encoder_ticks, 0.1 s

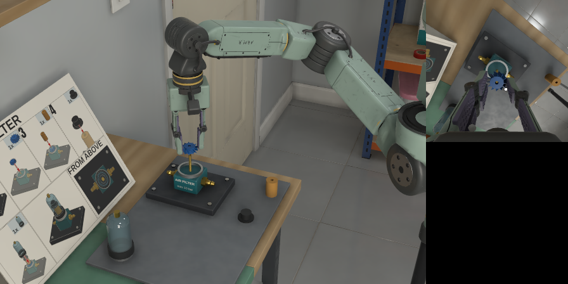R joints 71 107 -74 96 -71 103 -67, 688 -168 147, 0 0 -100, -99 -12 0, 35. Torso joints 564. Base. Camera 697 993 890, -4 -84 -54, -100 6 -1
2855,3264,1210,3140,1241,3225,1286,35,564,0,0,2048

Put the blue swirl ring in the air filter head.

2860,3246,1193,3161,1223,3206,1293,26,564,0,0,2048
